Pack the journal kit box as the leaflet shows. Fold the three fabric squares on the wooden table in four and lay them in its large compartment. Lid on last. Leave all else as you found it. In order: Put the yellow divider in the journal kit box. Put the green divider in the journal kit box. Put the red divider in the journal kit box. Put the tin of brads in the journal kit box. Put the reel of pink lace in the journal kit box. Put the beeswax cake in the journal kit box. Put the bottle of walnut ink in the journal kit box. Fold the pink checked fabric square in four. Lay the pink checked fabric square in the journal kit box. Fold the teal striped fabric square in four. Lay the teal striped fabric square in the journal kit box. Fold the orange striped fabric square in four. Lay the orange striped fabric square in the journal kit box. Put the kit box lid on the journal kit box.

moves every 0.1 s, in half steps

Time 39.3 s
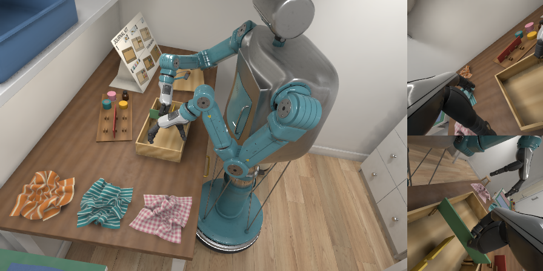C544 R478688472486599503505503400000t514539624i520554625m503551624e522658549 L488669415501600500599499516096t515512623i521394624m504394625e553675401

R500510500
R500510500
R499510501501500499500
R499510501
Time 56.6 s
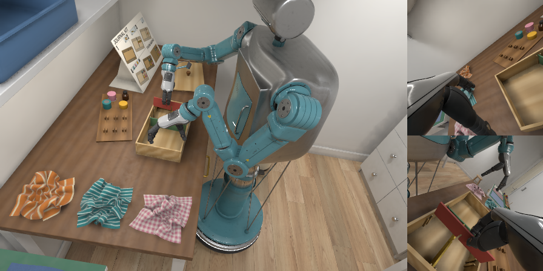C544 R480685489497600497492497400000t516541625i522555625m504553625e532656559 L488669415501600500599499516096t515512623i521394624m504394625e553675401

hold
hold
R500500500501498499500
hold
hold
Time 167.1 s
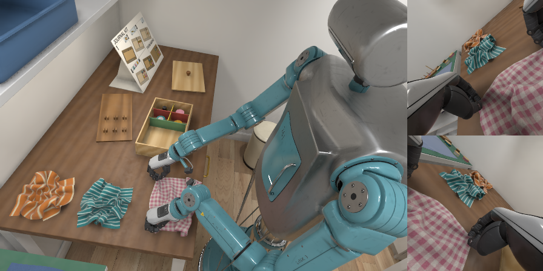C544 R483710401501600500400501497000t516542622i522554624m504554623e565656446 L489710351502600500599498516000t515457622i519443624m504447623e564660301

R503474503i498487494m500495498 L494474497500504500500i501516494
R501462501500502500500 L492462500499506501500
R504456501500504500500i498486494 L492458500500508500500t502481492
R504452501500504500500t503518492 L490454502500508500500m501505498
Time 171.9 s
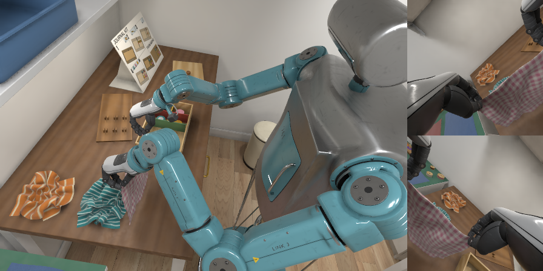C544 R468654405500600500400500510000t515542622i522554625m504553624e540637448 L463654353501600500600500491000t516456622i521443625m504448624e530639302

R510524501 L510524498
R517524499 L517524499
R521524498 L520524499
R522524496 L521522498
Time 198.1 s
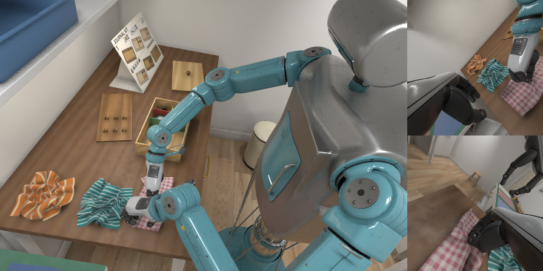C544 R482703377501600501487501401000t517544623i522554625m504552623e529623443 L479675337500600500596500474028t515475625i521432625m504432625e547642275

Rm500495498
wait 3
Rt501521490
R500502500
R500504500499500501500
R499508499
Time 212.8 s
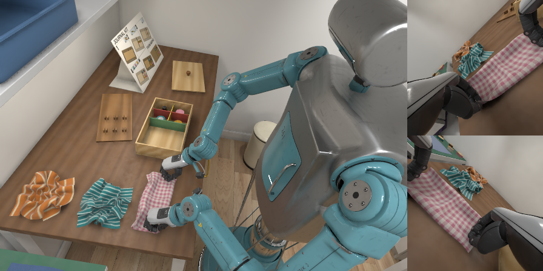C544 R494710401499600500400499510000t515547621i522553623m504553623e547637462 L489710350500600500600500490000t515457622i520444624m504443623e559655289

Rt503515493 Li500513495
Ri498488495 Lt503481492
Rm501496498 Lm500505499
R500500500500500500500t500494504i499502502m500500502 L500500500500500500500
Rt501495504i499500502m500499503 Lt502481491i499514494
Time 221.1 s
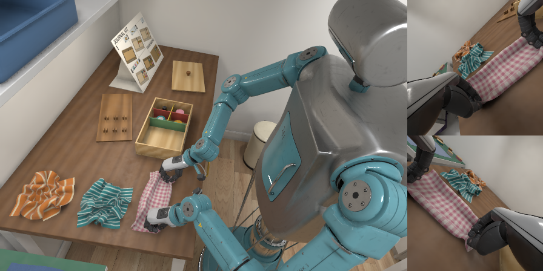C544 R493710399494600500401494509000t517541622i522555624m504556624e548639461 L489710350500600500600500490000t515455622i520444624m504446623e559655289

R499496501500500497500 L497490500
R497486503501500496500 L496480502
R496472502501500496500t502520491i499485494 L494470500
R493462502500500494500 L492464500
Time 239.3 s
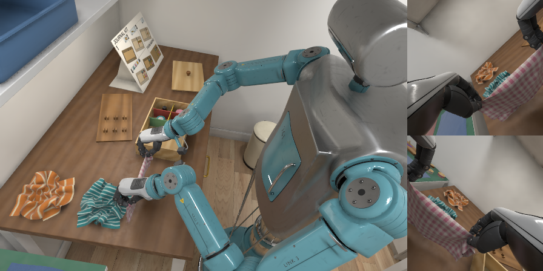C544 R471676401484599502402484510000t518543623i523555626m504550623e538626462 L467675352483598502598517491000t515455622i520444625m504446623e544648292

hold
hold
hold
hold
hold
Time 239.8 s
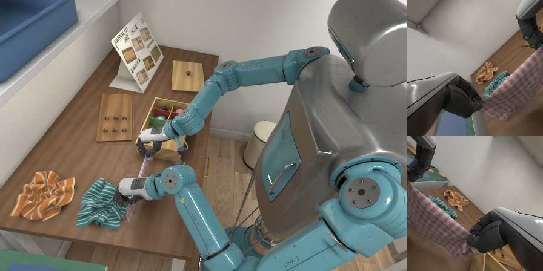C544 R471676401484599502402484510000t518543623i523555626m505550623e538626462 L467675352483598502598517491000t515455622i520444625m504446623e544648292

R504500501 L503502500
R507502501500498503500 L507506501
R514504502 L513510504500502500500
R520506505 L520514505
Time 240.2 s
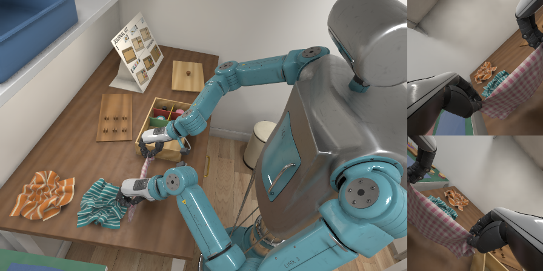C544 R474677401482598502402482509000t518543623i523555626m505550623e539626463 L469677353483599502598517490000t515455622i520444625m504446623e545649292

R527514503500500503500 L526522504500500503500
R531522501500498506500 L530530503500500506500
R533528500500498508500 L533532500500500508500
R532532497502500510500 L532534497501500511500e536512481
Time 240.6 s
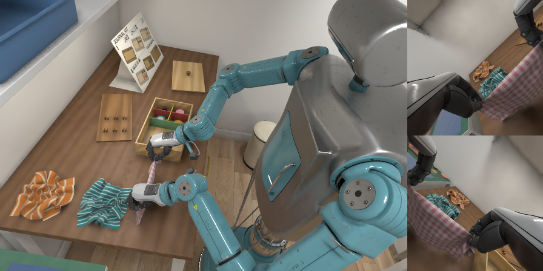C544 R480682401478597502403478508000t518543623i523555626m505550623e543630466 L475683353478598502597522491000t515455622i520444625m504446623e551652290

R534534498501502511500 L534534495501500511500
R535534497501500514500 L535532497502500513500
R537532498501500514500 L537532495502500513500
R537532498502500513500e520522499 L537532495501500514500
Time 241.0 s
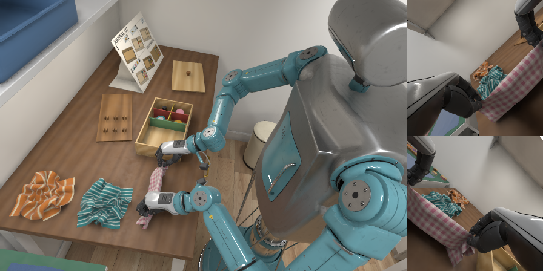C544 R487688401468595503406468509000t518542623i523555626m505550623e548636466 L482690352469595503595531491000t515455622i520444625m504446623e560655287

R535532497502500513500 L537532495501500514500
R537532495501500514500 L537532495501500514500
R538532497501500514500 L537532495501500514500
R537532498502500513500 L538534497501500514500
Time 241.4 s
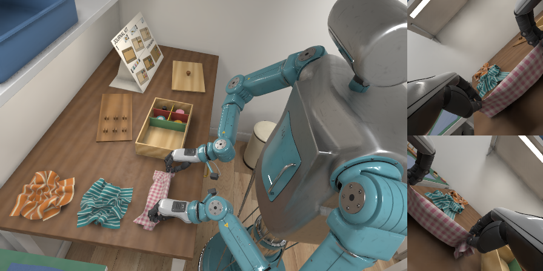C544 R495695400459591504409459508000t518542623i523555626m505550623e553641465 L490696351459591504591541491000t515455622i520444625m504446623e570657285

R534532498502500513500 L535534497502500513500
R537534498501500514500 L535534497502500513500
R538532497501500514500e521520489 L535532497501500514500e535504497
R535530497502500513500 L535530497499500513500
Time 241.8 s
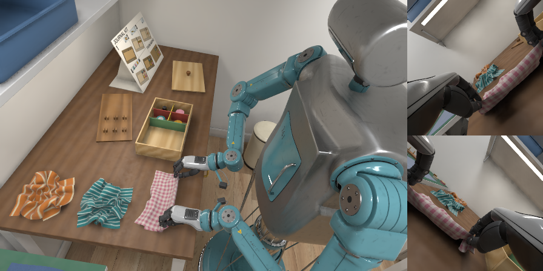C544 R502702399450587505414450508000t518542623i523555626m505550623e559646463 L497703351450587505586550491000t515455622i520444625m504446623e579659284

R528524499501500511500 L528524496501500511500
R525520499500500508500 L524520497502500507500
R517512499 L517512499502500504500
R511508499 L511506499500500503500
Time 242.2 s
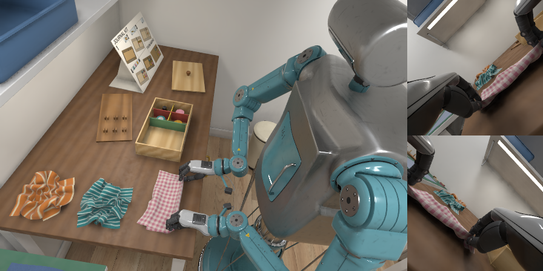C544 R506705399446584505416446507000t518542623i523555626m505550623e562649461 L502706350446584506584554491000t515455622i520444625m504446623e583659284

L504502498
R500502500500500500500
R500500500
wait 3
Rt500519491i497484493m500497498 L500500500t503484493i500513495m501502499
R503500500t499507497i498494497m499503500 L503500500500498500500t501496498i500505498m501498501
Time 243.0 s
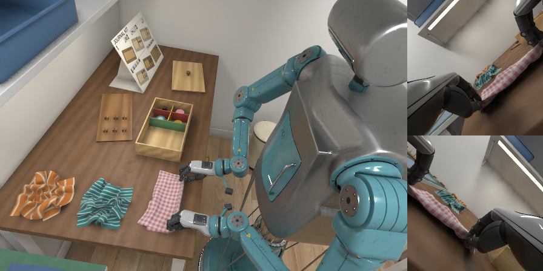C544 R507705399446584505416446507000t518542623i522555626m505550623e562649461 L502706350446584506583554491000t515455622i521444625m504446623e584659284

Rt498493500i499504499m499511501 Lt500509501i500496500m500493502
R503500500499502501500t498488501i499508499m500513502 L503500500t500514502i500493501m500491502
Rt498486502i500509500m500511502 Lt500515502i500492501m500492501
R501500499500500500500t499492501i500506501m500504501 Lt500509502i500495501m500496501
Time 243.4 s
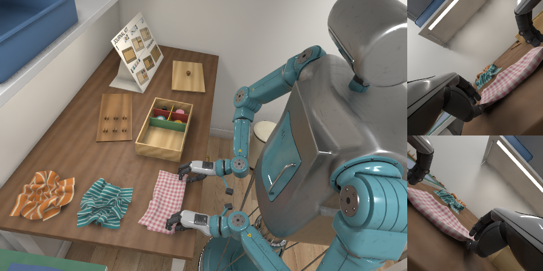C544 R507705399445584505417445508015t515533624i521562625m504563625e563649461 L503706350446584505584554492014t515467624i521438625m504437625e584659284

Ri500501501 Lt500503501i500499500m500499500
hold
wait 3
R501498499t500495500i500506499m500506500 L503498500t500505500i500495500m500495500
R506492500500500497500 L507492501500500497500i500494500m500494500
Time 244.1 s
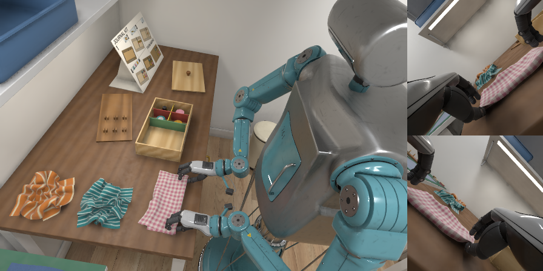C544 R507705399445584505417445508020t515529624i521564625m504564625e563649461 L503706350446584505584554492020t515471625i521436625m504435625e585659284

R513484498500500492500t500495500i500505500 L513486501500500492500
R514478499498500487500 L514478499498500487500
R508472500498500482500 L510470498499498483500
R501466499499500477500 L503466500499498477500
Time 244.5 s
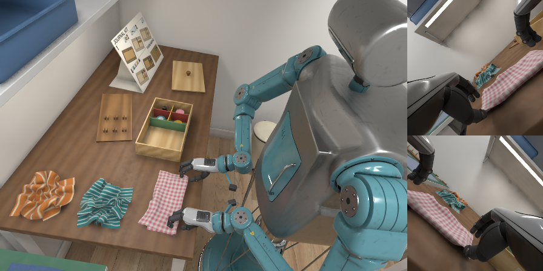C544 R510701398453588504412453509030t515524624i521569625m504569625e562648464 L506702350453588504588547492029t515475625i521431625m504430625e585658282

R492464500499500472500e474476514 L492464500497500473500
R482464502498500469500e468470514 L483464501497500470500
R475466501498500469500e467470510 L476466503497500468500
R472468501497500470500e466472507 L471470506497500468500
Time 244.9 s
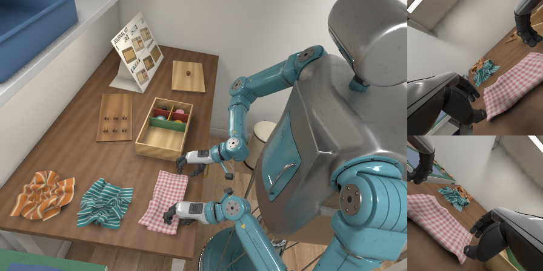C544 R508694398473596503404473509030t515524624i521569625m504569625e557642466 L503695350473596502596527492030t515475625i521431625m504430625e577658283

R465472503497500473500e468472506 L463472505497502473500
R458476505498500479500e469474502 L459476503498502479500
R453482504498500482500e470474497 L453482504498500482500
R451486504499500483500 L452486505499498483500
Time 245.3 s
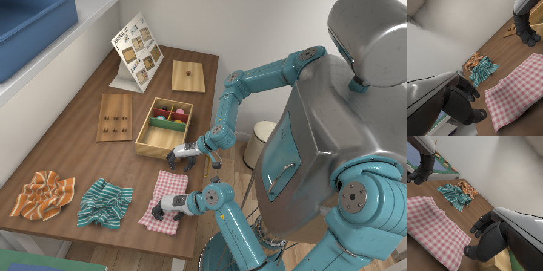C544 R500689399490600501401490509030t515524624i521569625m504569625e550637467 L496690351490600500599510491030t515475625i521431625m504430625e565657288

R456488504498500485500 L456488504499500486500
R465490503498500487500 L465490503499500489500
R477492501 L476492503500500492500
R486496501500500497500 L486496501
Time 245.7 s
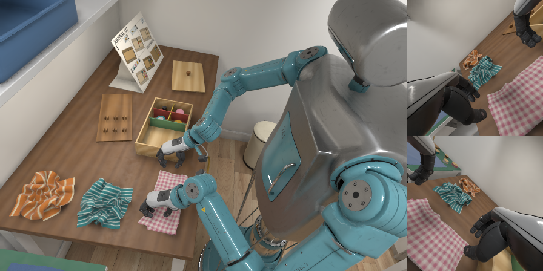C544 R493687400499600500400499509030t515524624i521569625m504569625e546633466 L488688352499600500600501491030t515475625i521431625m504430625e556655292

R493498502
hold
hold
hold
hold
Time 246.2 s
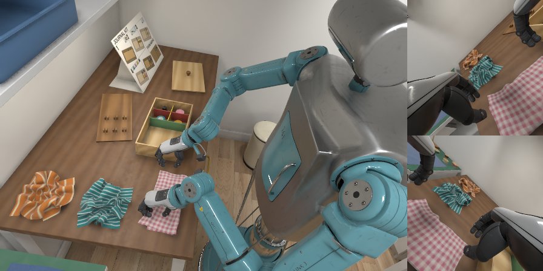C544 R492687400500600500400500509030t515524624i521569625m504569625e545633465 L488688352500600500600500491030t515475625i521431625m504430625e556655292

R503502500500498500500t500494500i500506500m500506500 L497500500500502500500t500505500i500496500m500496500
R504502498500494500500t500489500i500512500m500511500 L496500502500506500500t500511500i500490500m500490500
R507502498500488500500t500488500i500512500m500512500 L496500504500510500500t500513500i500488500m500488500
R508502497500484500500 L496500504500516500500
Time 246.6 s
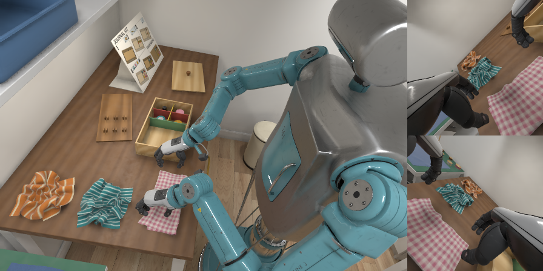C544 R493687400500600500400500503052t515514624i521581626m504581625e546633466 L487688352500600500599500485051t515486625i521420625m504420625e555654292

R511502497500478500500 L493500507500522500500
R515502495500474500500 L492502509500528500500
R518502495500470500500 L491502510500530500500
R518502495500468500500 L491502510501530499500
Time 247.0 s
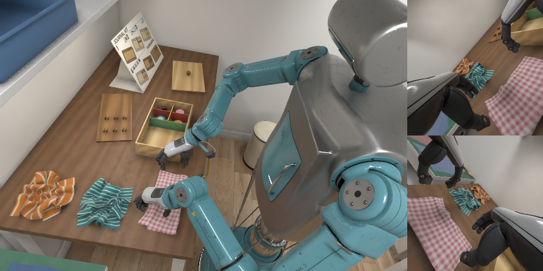C544 R496687399499600500401499483056t515511624i521582625m504582625e547631470 L485688354500600500594500466056t515489625i521418625m504418625e552652289

R517502496499468499500e502482521 L491500510501532499500
R515502495499470499500e501480520 L488500511500532500500
R517502494500470500500 L488500511500532500500
R518502495500468500500 L491502510500530500500
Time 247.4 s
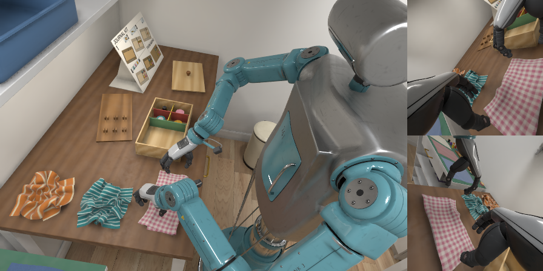C544 R500688397500600500408500461056t515511624i521582625m504582625e548628474 L483688357500600500583500444056t515489625i521418625m504418625e548649286

R518502495500468500500 L491502510503530500500
R515502495500470500500 L491500510503532500500
R518504495499470499500 L488500511500532500500
R518504495499468499500 L489502512500532500500
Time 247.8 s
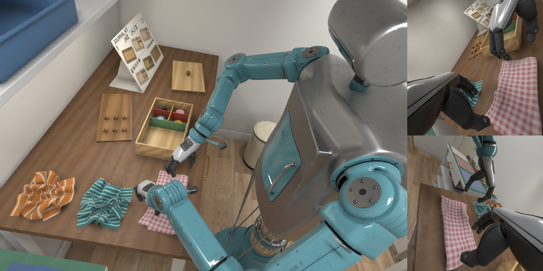C544 R504689396500600500419500441056t515511624i521582625m504582625e549625477 L481689359500600500568500427056t515489625i521418625m504418625e543645286

R515502495500468500500 L492502512500532500500
R515504492501470499500 L492502512500530500500
R512504487500470500500 L495504514501530499500
R508506483499468499500 L500504521501532499500
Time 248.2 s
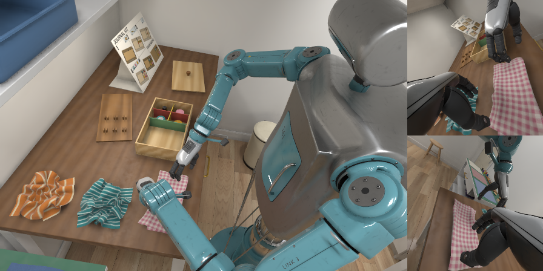C544 R507689394500600500435500424056t515511624i521582625m504582625e547621478 L479689362501600500549500413056t515489625i521418625m504418625e539642287

R502508477499470499500 L506508527500532500500
R497512470500470500500e465482473 L509510529500532500500
R495514466500470500500 L513512531500530500500
R493512466500470500500 L514512532500530500500
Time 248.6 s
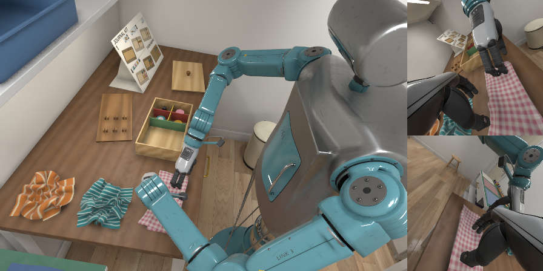C544 R506692388500600500454500411056t515511624i521582625m504582625e540618473 L482692368500600500528500404056t515489625i521418625m504418625e535640292

R494510468500472500500 L513512533500532500500
R496510469500472500500 L512510532500532500500
R494512468500472500500 L513512531500530500500
R493512469500472500500 L513512531500528500500
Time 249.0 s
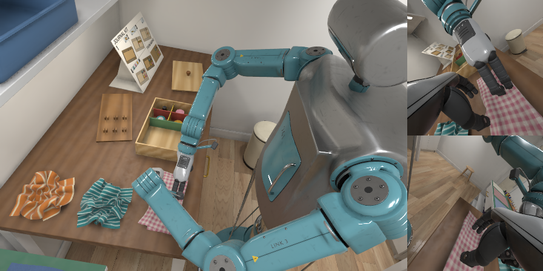C544 R505694381500600500474500404056t515511624i521582625m504582625e533615465 L484694375500600500505500400056t515489625i521418625m504418625e532639299

R496510475500476500500 L511510526500524500500
R496506480500482500500 L508506521500520500500
R499504486500488500500 L506504514500514500500
R498502490500492500500 L503502508500508500500
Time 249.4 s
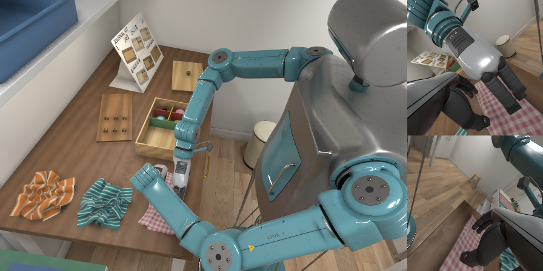C544 R504696377500600500486500401056t515511624i521582625m504582625e530614459 L486696379500600500491500400056t515489625i521418625m504418625e530639305

hold
hold
hold
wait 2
R500504500 L500504500
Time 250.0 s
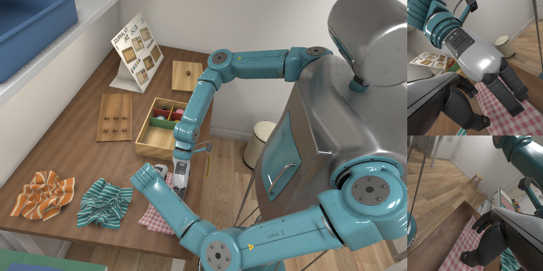C544 R504696376500600500487500401056t515511624i521582625m504582625e530614459 L486696379500600500491500400056t515489625i521418625m504418625e530638306

R501508499 L500508500
R501512499 L501514501500502500500
R503518500 L501520501
R503526500 L503526500501504501500
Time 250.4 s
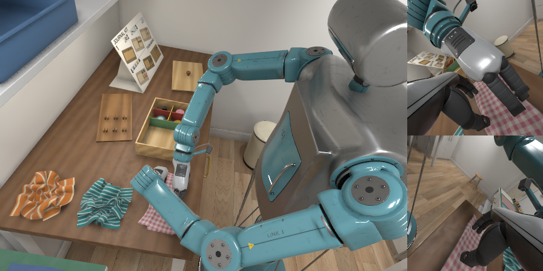C544 R504699376500600500487500401056t515511624i521582625m504582625e530616458 L486699379500600500490500401056t515489625i521418625m504418625e530639307

R501528499500502500500e501512490 L503528500
R501526499e501510490 L500526500500502500500
R500522500 L500522500500502500500
R501516499 L501516501
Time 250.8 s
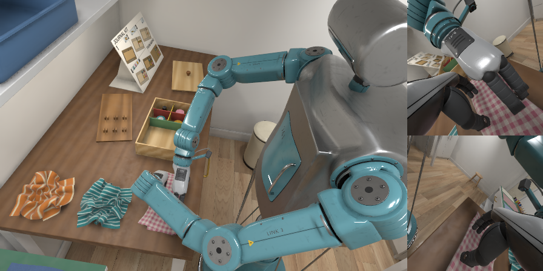C544 R505704376500600500486500401056t515511624i521582625m504582625e531619456 L487704379500600500488500401056t515489625i521418625m504418625e531640309

R500510500 L503510500
hold
R500500500
hold
